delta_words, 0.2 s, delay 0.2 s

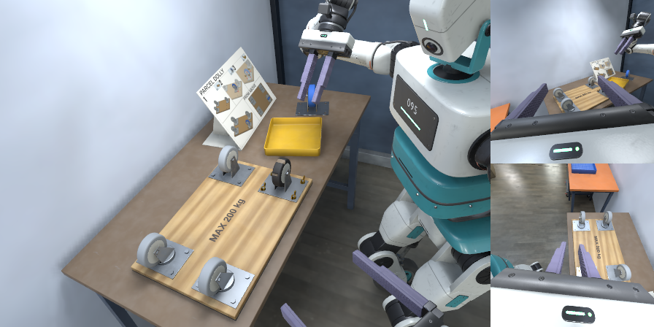R 94 487 816, -41 73 -55, -78 4 63, 32. L 48 492 286, -54 7 84, 84 -3 55, 128. Base. Camera 919, -10 64 76, 99 15 0

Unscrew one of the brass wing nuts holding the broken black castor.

R left 23 down 112 away 7 tipaway 21 ccw 2 tipright 12 L right 0
